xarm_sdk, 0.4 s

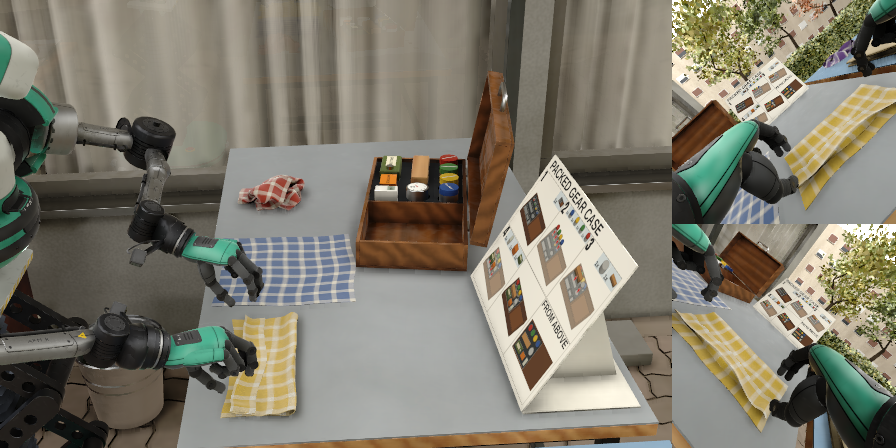R 490 -273 886, 42 13 -90, 85 28 44, 36, tips 15 21 124, 24 72 125, 7 73 125, -10 40 66, -21 39 59. L 494 -39 888, 41 -11 -90, -87 26 -43, 36, tips 15 -21 124, 24 -72 125, 7 -73 125, -10 -40 66, -21 -39 59. Base. Camera 621 -1340 1702, 4 89 -46, 100 -6 -3
right.set_servo_cartesian([490.2, -273.2, 886.2, 154.0, 0.3, 108.2])
right.set_gripper_position(319)
right.move_thumb(14.9, 21.5, 124.5)
right.move_index(23.8, 72.4, 125.2)
right.move_middle(6.7, 72.7, 125.0)
right.move_ring(-9.9, 40.1, 65.8)
right.move_little(-21.0, 39.2, 59.3)
left.set_servo_cartesian([493.8, -38.6, 887.6, -154.7, 0.4, -106.3])
left.set_gripper_position(321)
left.move_thumb(14.9, -21.3, 124.2)
left.move_index(24.1, -72.5, 125.2)
left.move_middle(6.7, -72.7, 125.3)
left.move_ring(-10.0, -40.1, 65.8)
left.move_little(-21.0, -38.9, 59.3)
base.move(0.0, 0.0, 0.0)

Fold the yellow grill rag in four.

right.set_servo_cartesian([482.4, -274.0, 910.7, 159.2, 0.2, 111.2])
right.set_gripper_position(442)
right.move_thumb(14.8, 13.9, 124.5)
right.move_index(23.8, 78.9, 125.2)
right.move_middle(6.7, 79.2, 125.0)
right.move_ring(-9.9, 40.7, 65.7)
right.move_little(-21.6, 39.3, 58.9)
left.set_servo_cartesian([485.1, -38.6, 911.8, -160.1, 0.5, -109.0])
left.set_gripper_position(438)
left.move_thumb(14.8, -14.4, 124.2)
left.move_index(24.2, -79.0, 125.2)
left.move_middle(6.7, -79.2, 125.3)
left.move_ring(-10.1, -40.2, 66.0)
left.move_little(-21.4, -39.6, 58.8)
base.move(0.1, 0.0, 0.0)
